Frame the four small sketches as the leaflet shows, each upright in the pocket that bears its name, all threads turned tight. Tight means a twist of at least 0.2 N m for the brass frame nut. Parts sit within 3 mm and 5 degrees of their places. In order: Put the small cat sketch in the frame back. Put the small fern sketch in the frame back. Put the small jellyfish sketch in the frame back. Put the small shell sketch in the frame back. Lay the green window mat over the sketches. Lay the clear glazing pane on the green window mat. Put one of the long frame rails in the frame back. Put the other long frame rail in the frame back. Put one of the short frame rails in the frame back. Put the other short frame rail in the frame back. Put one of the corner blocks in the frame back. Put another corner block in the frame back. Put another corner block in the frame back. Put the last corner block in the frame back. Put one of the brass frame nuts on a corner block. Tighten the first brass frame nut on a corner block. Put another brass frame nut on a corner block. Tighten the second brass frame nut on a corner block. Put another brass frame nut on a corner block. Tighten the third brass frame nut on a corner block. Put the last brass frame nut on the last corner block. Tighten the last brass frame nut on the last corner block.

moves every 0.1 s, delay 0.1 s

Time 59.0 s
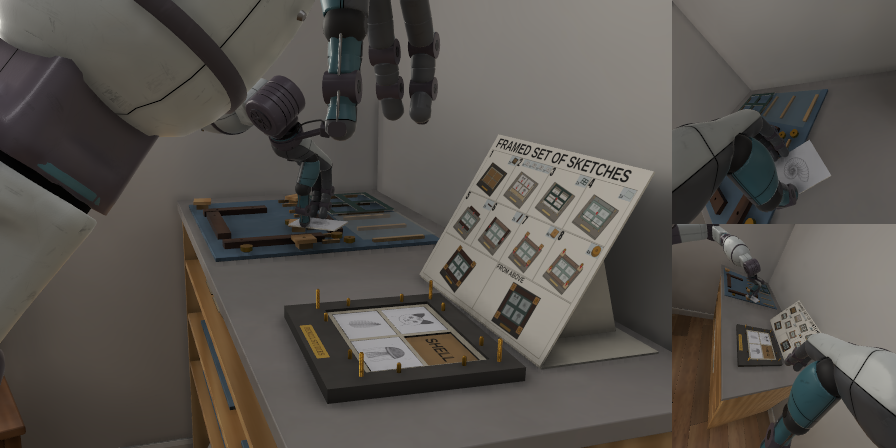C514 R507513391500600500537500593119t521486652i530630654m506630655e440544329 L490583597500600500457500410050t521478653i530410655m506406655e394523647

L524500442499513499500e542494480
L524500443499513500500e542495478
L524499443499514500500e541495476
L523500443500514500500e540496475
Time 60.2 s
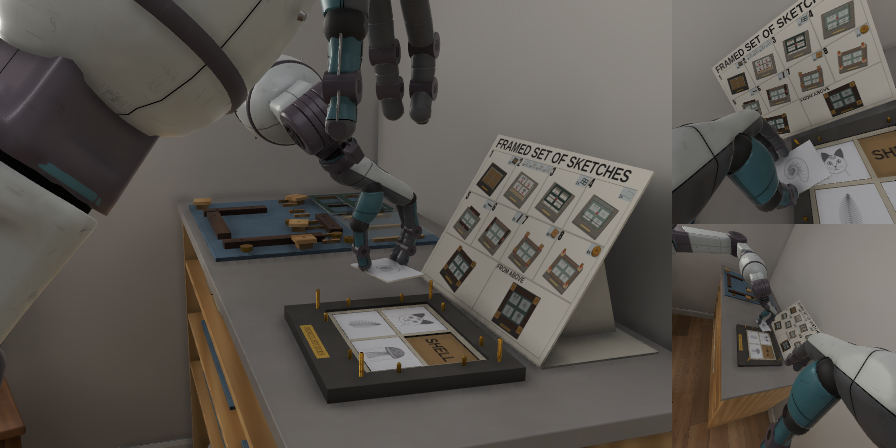C514 R507513391500600500537500593119t521486652i530630654m506630655e440544329 L521583522499600499413499450050t521478653i530410655m506406655e445518608

L523500444500513499500e528504461
L523502445499513499500e525506463
L522507449499512499500e522507465
L516517462499509499500e517513475
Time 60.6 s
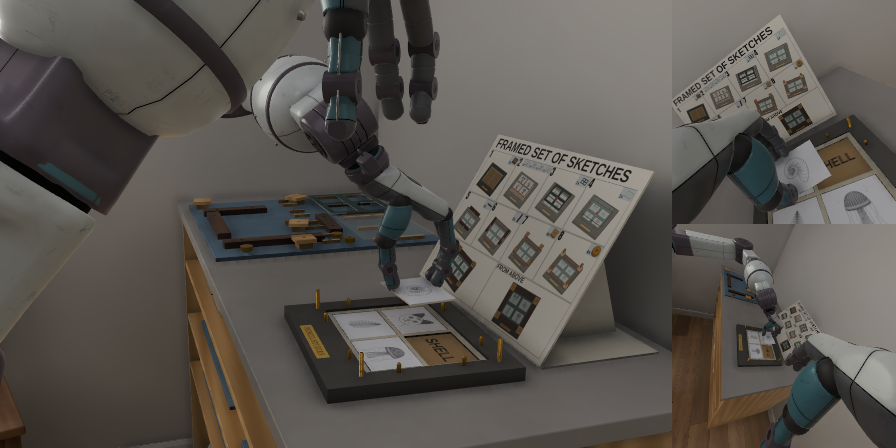C514 R507513391500600500537500593119t521486652i530630654m506630655e440544329 L530584498499600500405499468050t521478653i530410655m506406655e456520591

L511525476499506499500e512517485
L505529490e507518494
L502527498e504514498
L501516501
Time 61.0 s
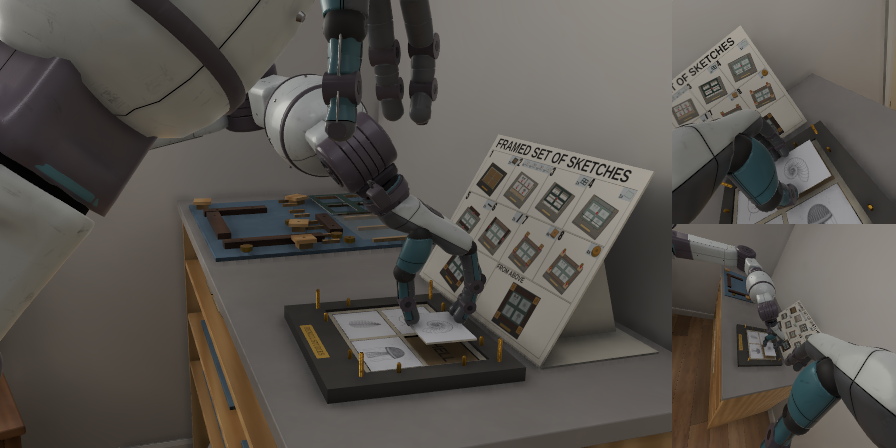C514 R507513391500600500537500593119t521486652i530630654m506630655e440544329 L534594489499600500403499475050t521478653i530410655m506406655e460526586

hold
hold
hold
hold
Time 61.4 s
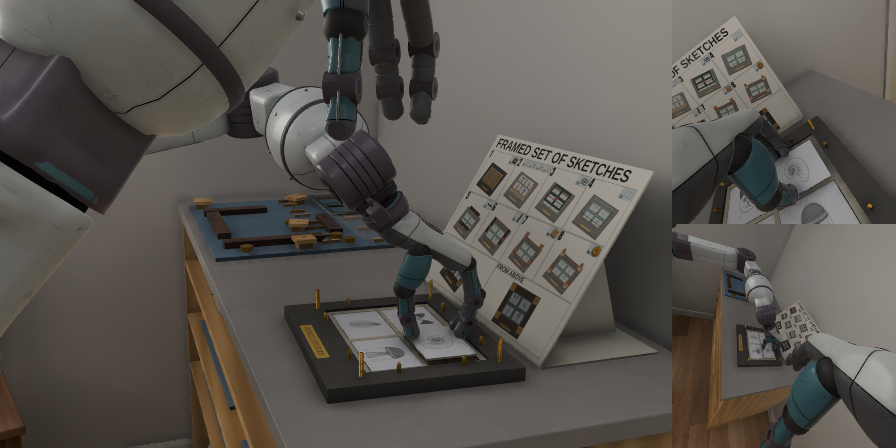C514 R507513391500600500537500593119t521486652i530630654m506630655e440544329 L534597489499600499403499475050t521478653i530410655m506406655e460527587

L502501501500501500500
L503502501
L502503501
L501503501
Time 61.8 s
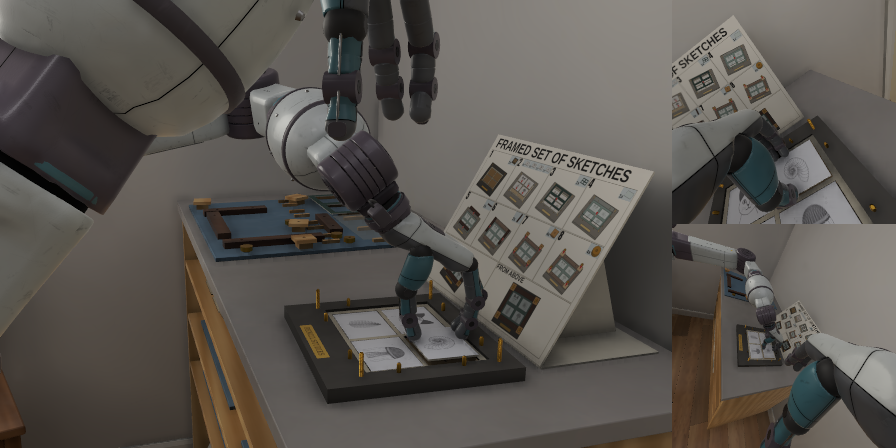C514 R507513391500600500537500593119t521486652i530630654m506630655e440544329 L535598489499600499403499476050t521478653i530410655m506406655e460528587

L500503500
L500503500
hold
hold
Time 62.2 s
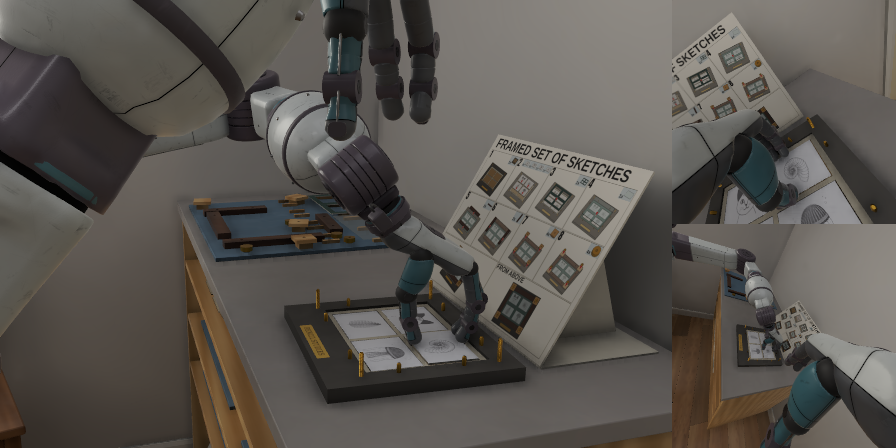C514 R507513391500600500537500593119t521486652i530630654m506630655e440544329 L535599489499600499403499476050t521478653i530410655m506406655e460529587

hold
L500500500t500494499i500504499m500502499
Lt500498500i500500499m500500499
Lt500502500i500495500m500498500
Lt500504500i500493500m500497500
hold
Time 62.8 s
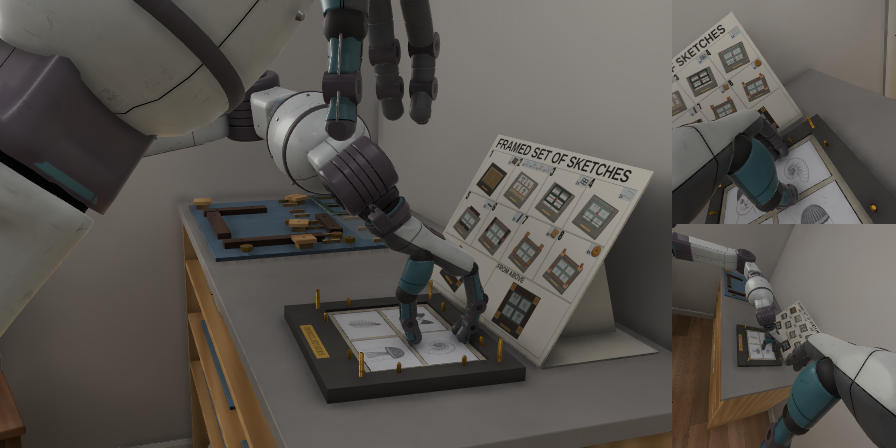C514 R507513391500600500537500593119t521486652i530630654m506630655e440544329 L535599489499600499403499476054t521479653i530406655m506405654e460529587

hold
Li500498500m500498500
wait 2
Lm500498501
hold
Li499498500
hold
L501495500
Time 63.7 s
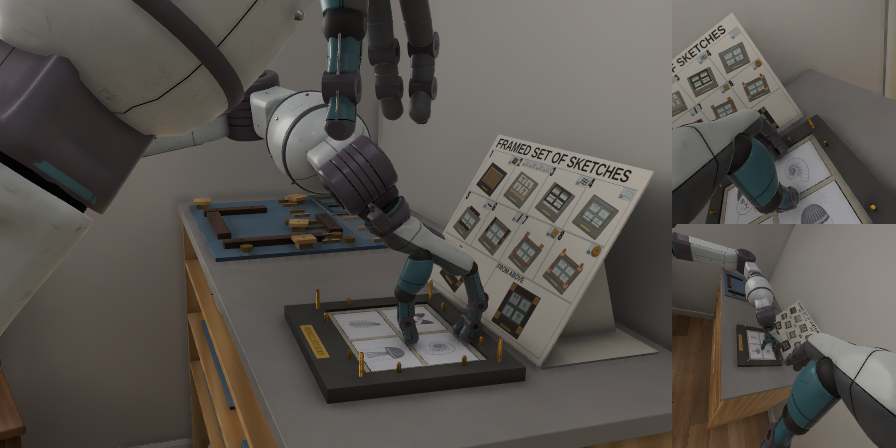C514 R507513391500600500537500593119t521486652i530630654m506630655e440544329 L535599489500600499403499476059t521482653i529403654m506403655e460529587

L501484500
L500475500i501500500
L499474500i501501500m500501499e497485499
L499480500e497486499
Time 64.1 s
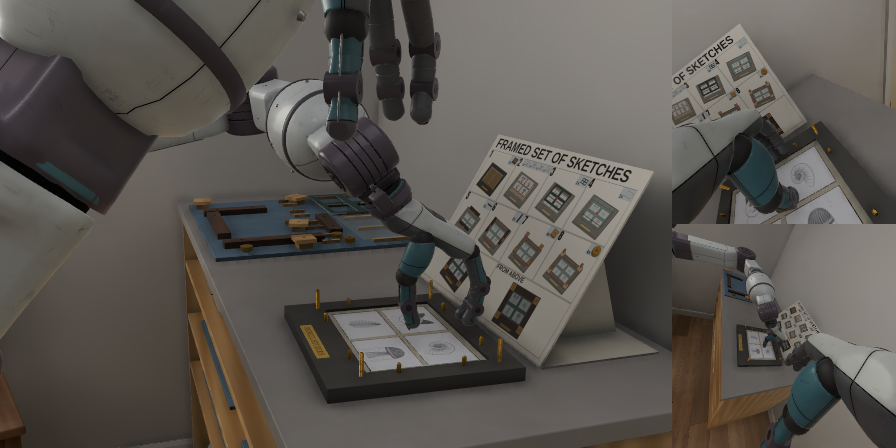C514 R507513391500600500537500593119t521486652i530630654m506630655e439544329 L535590489500600499403499476060t521482653i530402654m506402655e459524587

Lm500501500
hold
hold
hold
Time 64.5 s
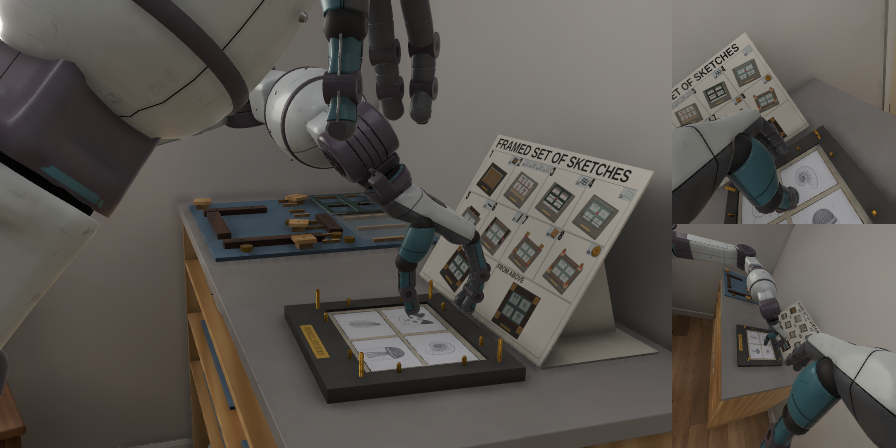C514 R508513391500600500537500593119t521486652i530630654m506630655e440544329 L535588489499600499403499476059t521482653i530403654m506403655e459522587

Li499499500m500501499
Lt501507502i498491502m500513494
Lt500519502i495482502m501532476
Lt500527499i493474499m502538454
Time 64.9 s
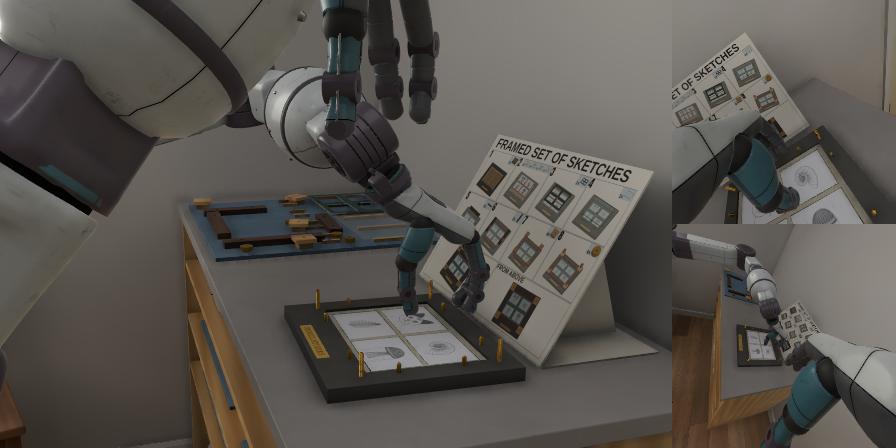C514 R507513391500600500537500593119t521486652i530630654m506630655e440544329 L535588489499600499403499476065t521490655i528392657m506419645e459523587

Lt500523497i494478496m502526449
Lm502510466
Lm501501487
Lt500502499m500501496
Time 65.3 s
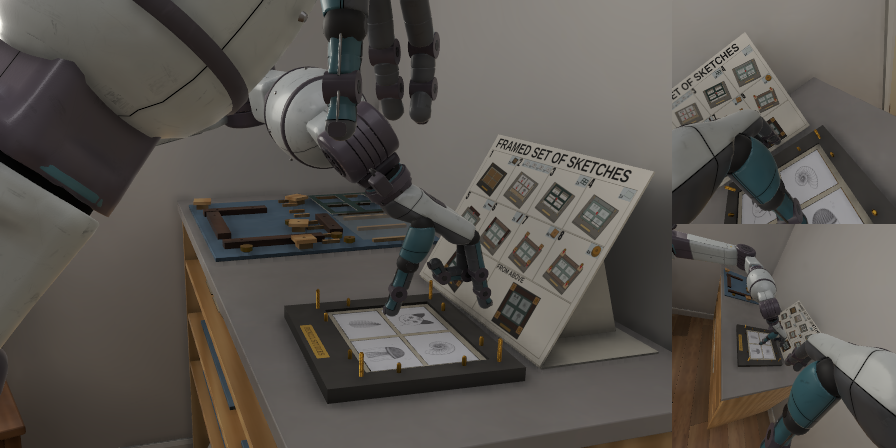C514 R507513391500600500537500593119t521486652i530630654m506630655e440544329 L535588489500600499403499476084t521513652i522373654m509445595e459523587

hold
L500495505t500498501i499504501
L499487513t500494501i499507501
L497485529t500491502i500509501
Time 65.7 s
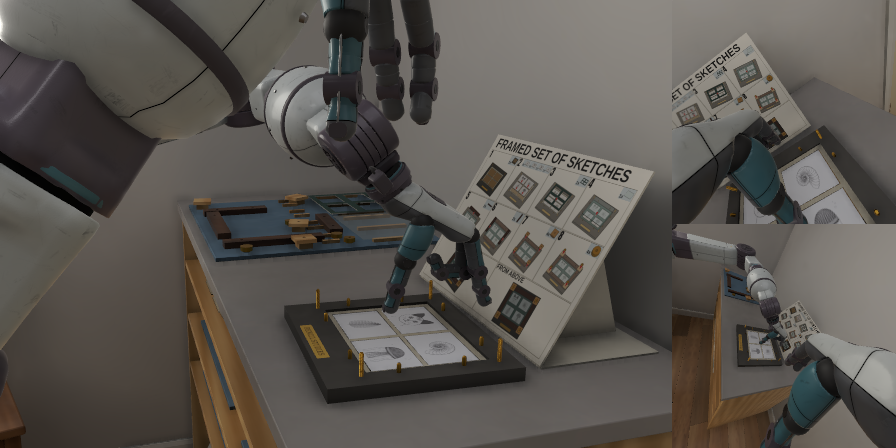C514 R508513391500600500537500593119t521486652i530630654m506630655e440544329 L535585492500600499403499476078t521511652i521379655m508446593e458522589

L494491547t500489501i500508500e478496538
L493497560t500489500i500504498e471500548
L493499565t500490500e468502548
L492501565t500490500i500503499e466504546
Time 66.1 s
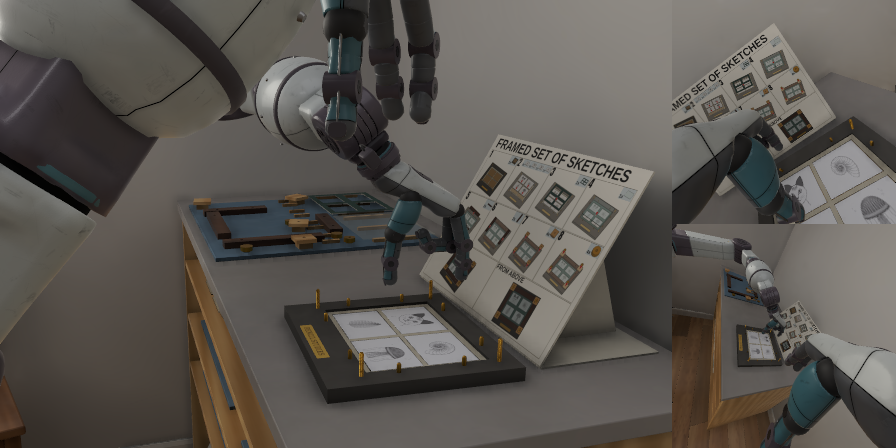C514 R507513391500600500537500593119t521486652i530630654m506630655e440544329 L532583515500600499403500476060t521497653i521389655m508446593e446521608

L491500563500499500500t500491499i500506500e464505544
L488500563t500490494i500509496e460506544
L485500563t501490488i501510490e459506540
L481500562t502490483i502510485e456505538
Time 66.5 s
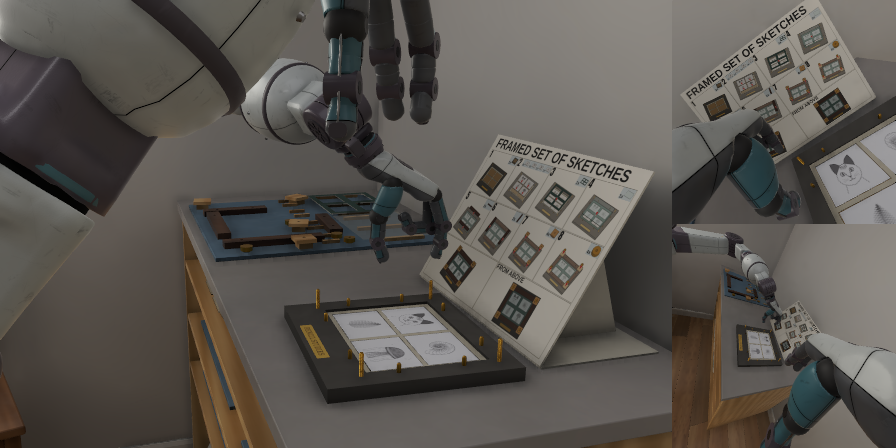C514 R507513391500600500537500593119t521486652i530630654m506630655e440544329 L527583542501600499403500475041t522483648i522399650m508446593e429524627

L478500560i503509485e453507537
L473500558500499501500t501494492i502509491e451507534
L469500557t501492497i501504496e447506532
L470500557t500496498i500503499e446508529
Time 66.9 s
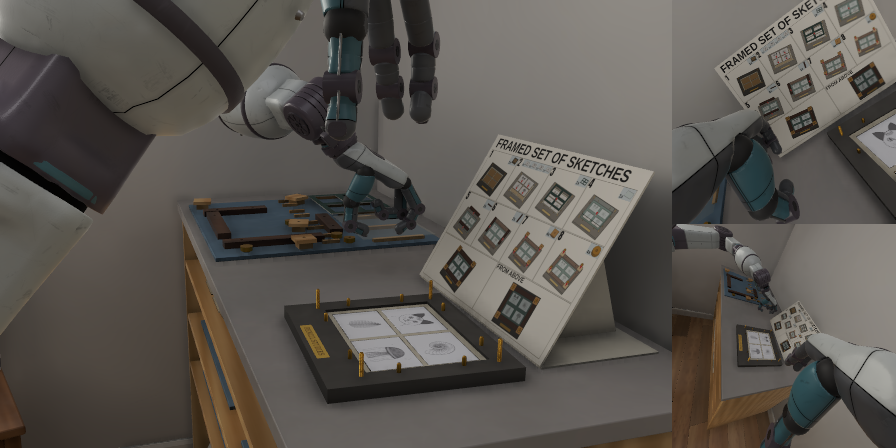C514 R507513391500600500537500593119t521486652i530630654m506630655e440544329 L516583567500600499403500475026t524474634i525411636m508446593e406527642

L475499559t500499499i500504499e447509525
L481500561e450510521
L486501563t500498500i500502500e454511517
L490501563500499500500t500499500m500500499e459510513
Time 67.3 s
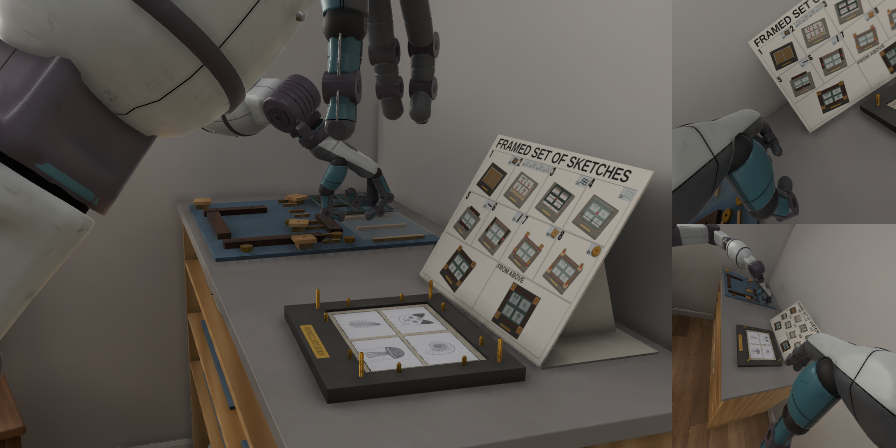C514 R507513391500600500537500593119t521486652i530630654m506630655e439544329 L507582594501600499403500475022t524472633i525414635m508446593e384531652

L493501564t500497499i500503499m500500497e466509509
L497500564501499500500t500498500i500501500m501500500e470506507
L499500564t500499500i500502500m501500500e477507505
L500500564i500499501m500500501e480507504
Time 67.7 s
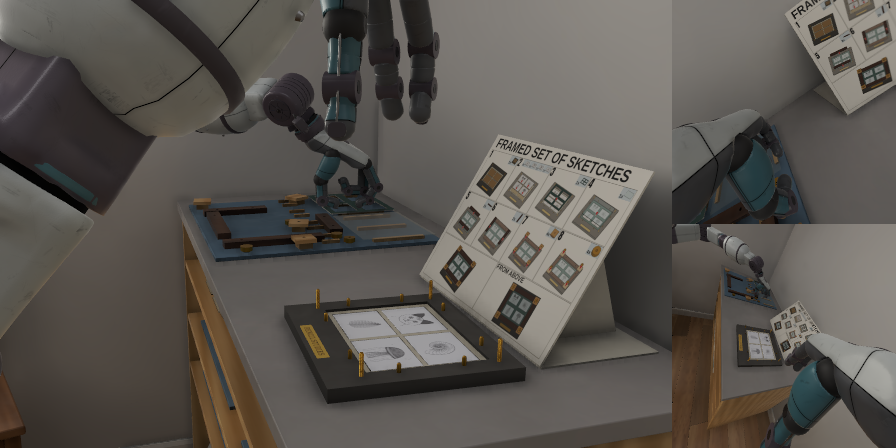C514 R507513391500600500537500593119t521486652i530630654m506630655e440544329 L505583621500600499404500473019t524470633i525416635m509446592e371534655

L501500564e484506503
L501501564500499500500e489505502
L502500564i500499500e493504501
L501500564e496503501
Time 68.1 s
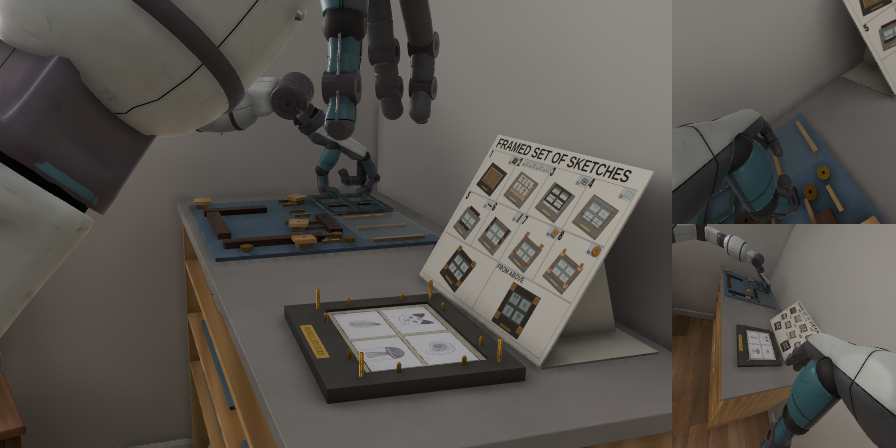C514 R507513391500600500537500593119t521486652i530630654m506630655e440544329 L505583649500600499404500473019t524470633i525415635m508446592e366537656

L501500564e500502501
L501500564
L502501564
L502501564501499500500
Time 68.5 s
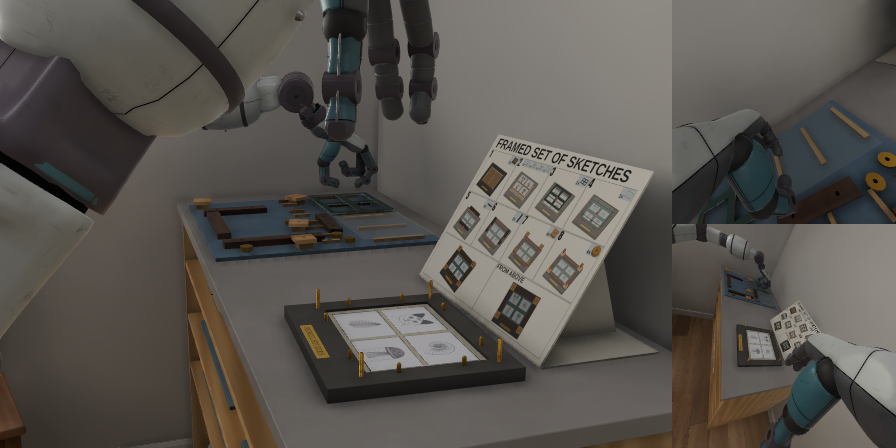C514 R507513391500600500537500593119t521486652i530630654m506630655e440544329 L506583677501600499404500473020t524470633i525414635m508446592e368538656

L501500564e517501498
Re501500500 L501500563501499499500e521499496
L502499563501499499500e527502495
L502500559e533502493
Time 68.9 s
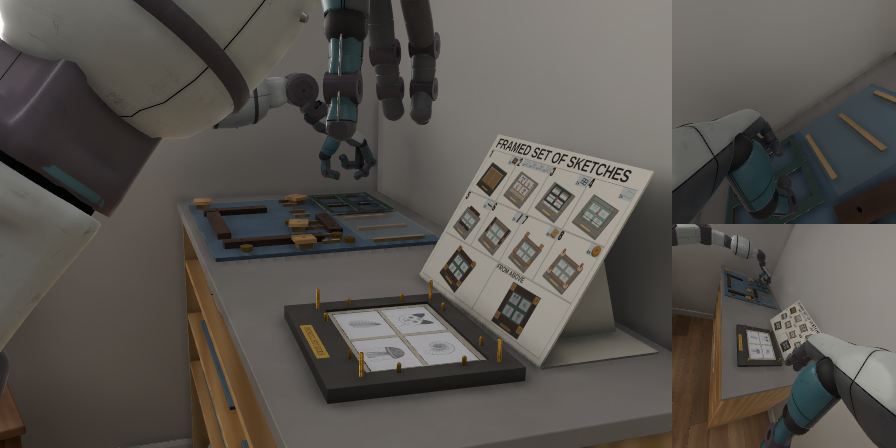C514 R507513391500600500537500593119t521486652i530630654m506630655e440544329 L506582705501600499404501472020t524470633i525414635m508446592e378539654

L501505554e537502491
L503507547
L502518535
L501528522
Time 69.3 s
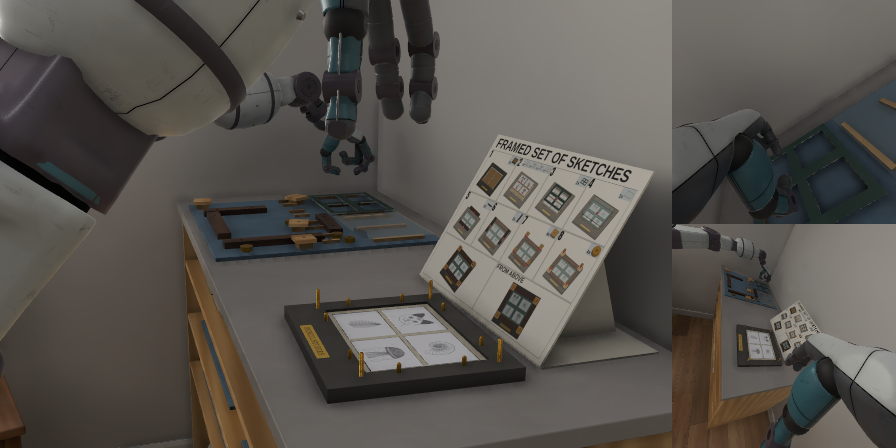C514 R507513391500600500537500593119t521486652i530630654m506630655e440544329 L506587725501600498404501472020t524470633i525414635m508446592e394541650

L501530512
L501526504
L501515500
L500505499
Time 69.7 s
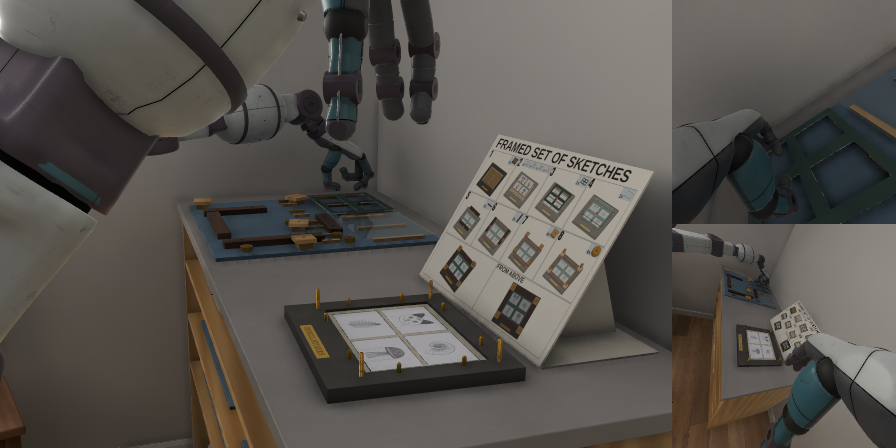C514 R507513391500600500537500593119t521486652i530630654m506630655e440544329 L507597728501600499404501471020t524470633i525414635m508446592e397547649

hold
hold
L500507500
L500514501
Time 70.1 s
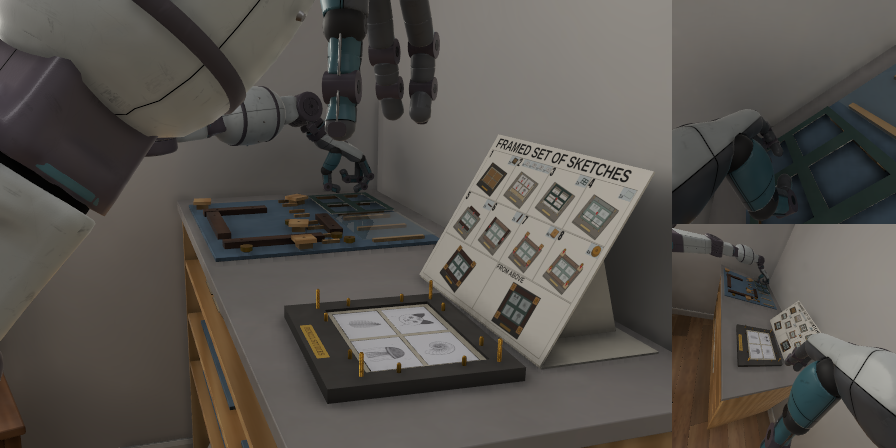C514 R507513391500600500537500593119t521486652i530630654m506630655e440544329 L507598728501600500404501471020t524470633i525414635m508446592e397547649

L500517501
L500514500500499500500
L500508499
hold
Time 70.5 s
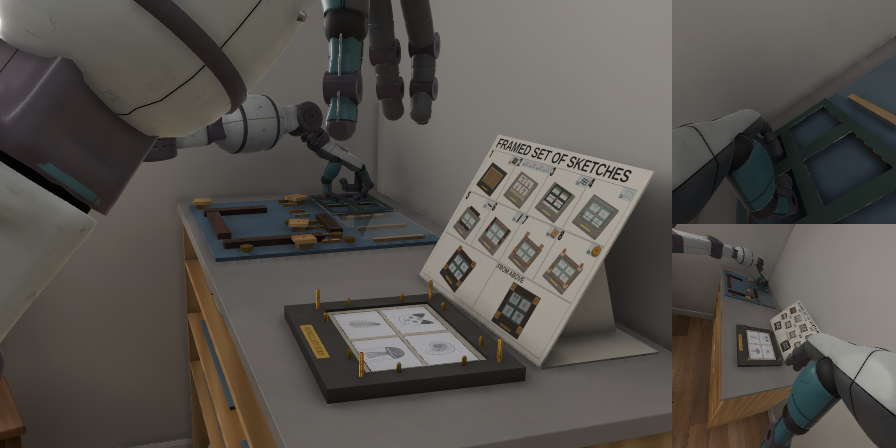C514 R507513391500600500537500593119t521486652i530630654m506630655e440544329 L506604728501600500404501470020t524470633i525414635m508446592e396550649

hold
L500500500t500499500i500502500
Lt500495500i500505500
hold
Li501505500
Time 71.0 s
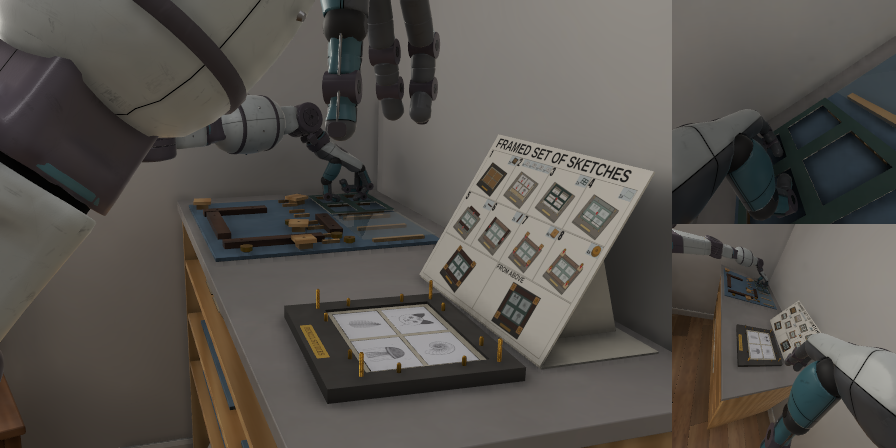C514 R507513391500600500537500593119t521486652i530630654m506630655e440544329 L506604728501600500404501470015t524467633i526417635m508446592e396550649

Lt500498500i501505500
Li501505500
Lt500498500i500505500
Lt500497500i500505500
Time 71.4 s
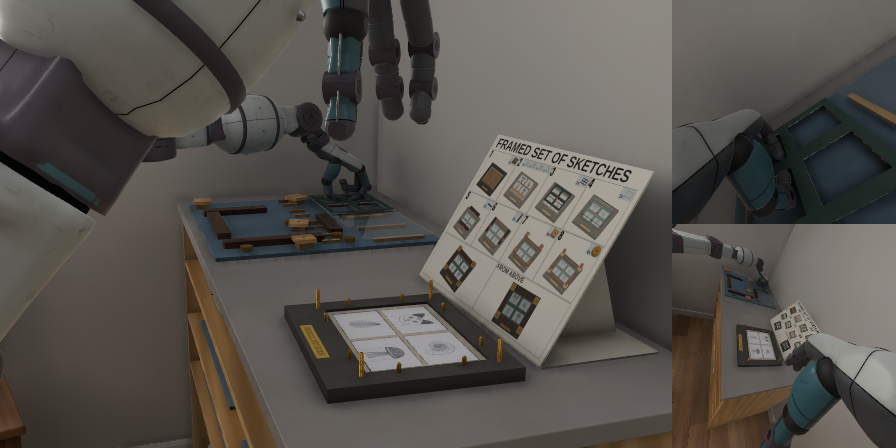C514 R507513391500600500537500593119t521486652i530630654m506630655e440544329 L506604728501600500404501470009t524464633i527423636m508446592e396550649

Lt500497500i500505500
Lt500496500i501505500
Lt500500499i500501499
Lt501498499i501503498m500500498
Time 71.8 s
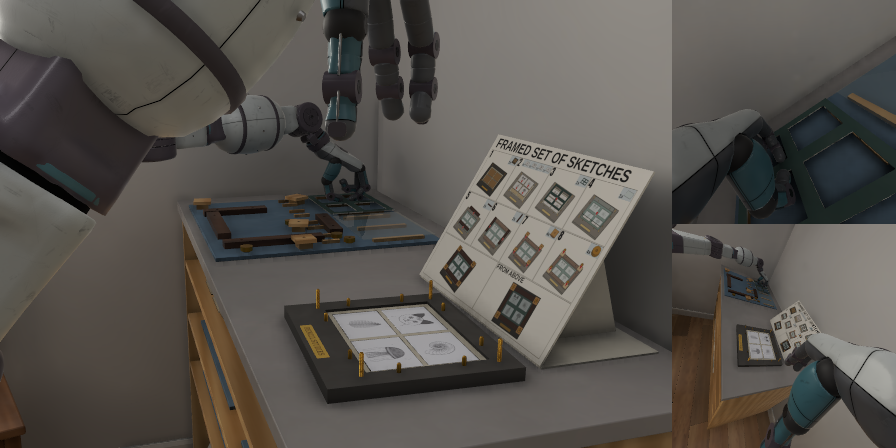C514 R507513391500600500537500593119t521486652i530630654m506630655e440544329 L507604728501600500404501470005t524462634i527427636m508446592e396550649

Lt501498498m500501496
Lt501496499i501504499
Lt500496499m500500496
Lm500500496
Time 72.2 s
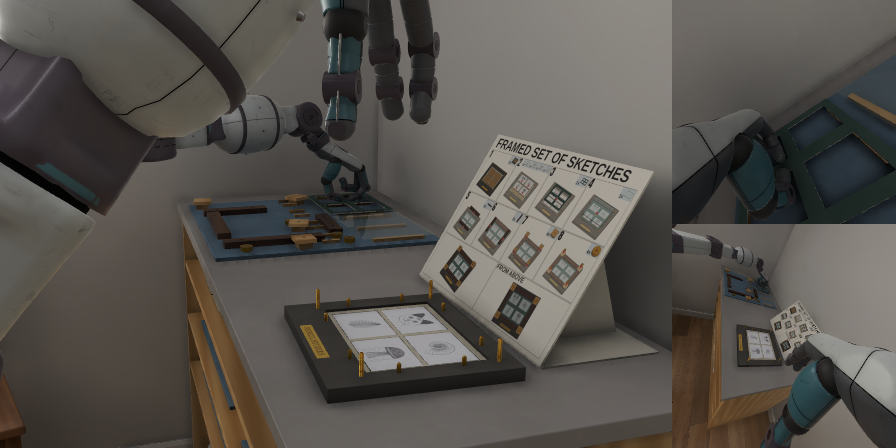C514 R507513391500600500537500593119t521486652i530630654m506630655e440544329 L506604728501600500404501470004t524461633i527428636m508447588e396550649

Lm500500496
L500499500m500500497
L500490500
L500480500m500499498
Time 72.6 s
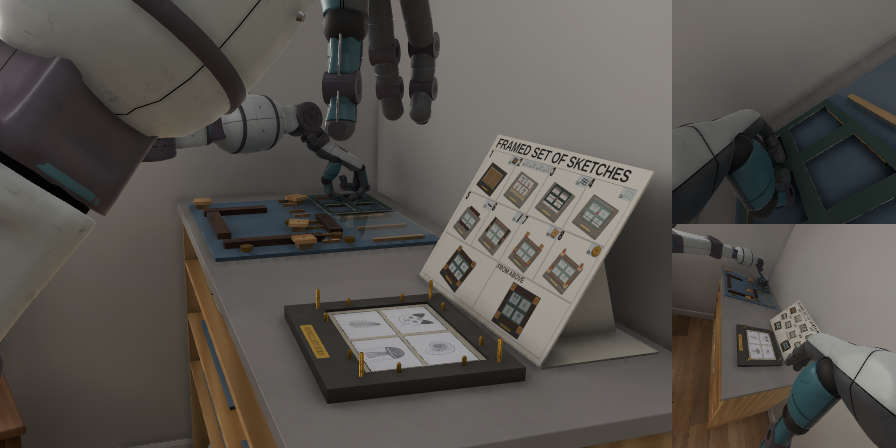C514 R507513391500600500537500593119t521486652i530630654m506630655e440544329 L506602728501600500404501470004t524461633i527428636m508446584e396549649

L500472500t500496499i500504498
L500471498e501484500
L500471495e496483501
L499473489e487486504
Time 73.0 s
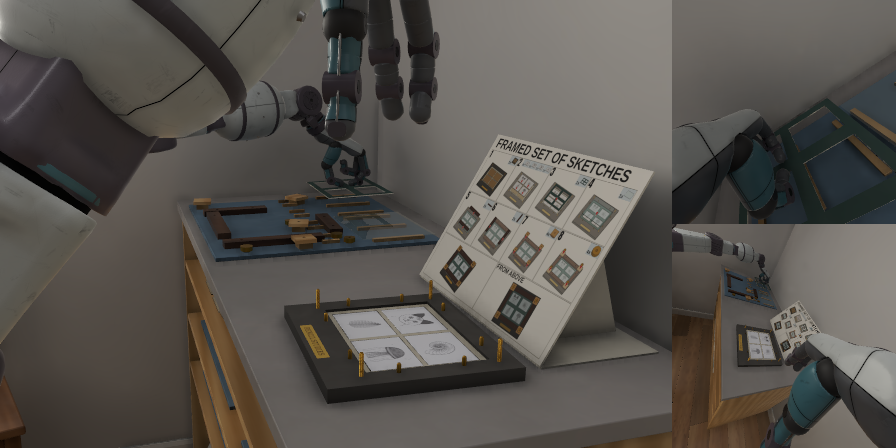C514 R507513391500600500537500593119t521486652i530630654m506630655e440544329 L507590727501600500404501471004t524461634i527429636m508446583e395543649

L497477476e471489509
L495483462e458492512
L494490449e455493512
L494497440
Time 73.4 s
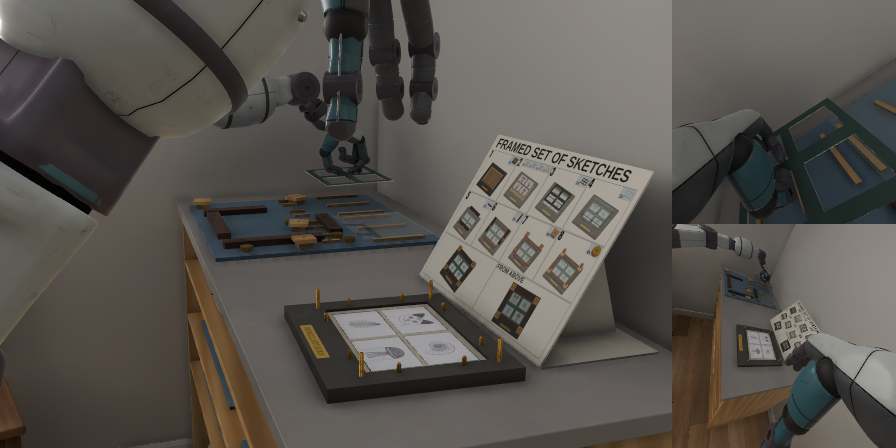C514 R507513391500600500537500593119t521486652i530630654m506630655e440544329 L505583712501600500405501470004t524461634i527429636m508446583e380539654

L494499436
L493502436499501500500t502495498
L494500437e476497504
L494500437e481495502
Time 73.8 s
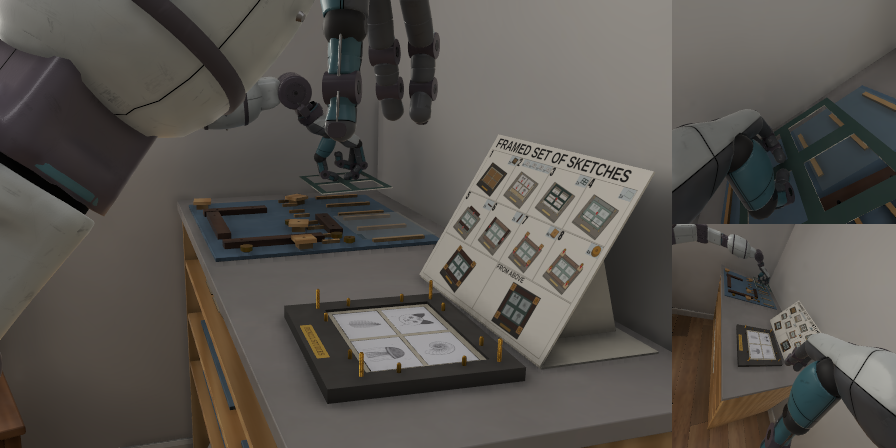C514 R507513391500600500537500593119t521486652i530630654m506630655e440544329 L502583685501600501404502471004t524461634i527429636m508446582e365539656

L494500437e485497502
L494500437e489499501
L494501436498501501500e494499500
L494500436e497498500
